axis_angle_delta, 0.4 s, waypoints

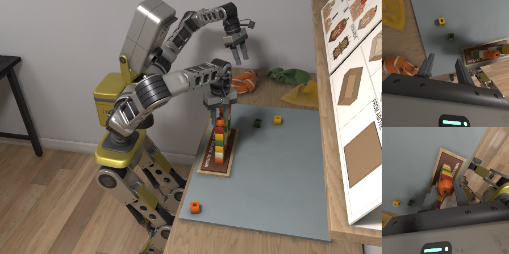R 374 -95 232, 0 0 -100, -82 -57 0, 36. L 408 276 297, 34 -16 -93, -42 -91 0, 48. Base. Camera 549 -1208 1027, -20 78 -59, 97 22 -4

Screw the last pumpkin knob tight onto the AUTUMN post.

right rotation: 0.00 0.00 -1.00 19.9; gripper: 4.8
left position: 0.0 0.0 0.0
base: 0.0 0.0 0.0
